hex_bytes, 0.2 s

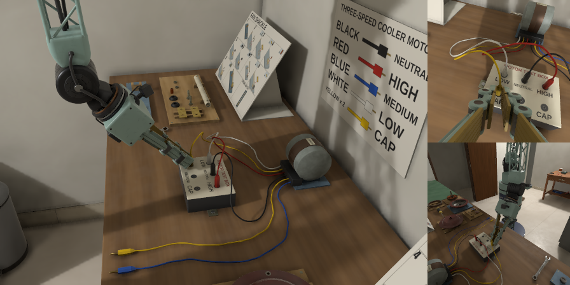R -77 576 832, 61 76 24, 38 -1 -93, 11. Camera 651, 0 54 84, 100 -1 0

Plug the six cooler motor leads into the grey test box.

7FC7FF7F87F37F47FCCEF
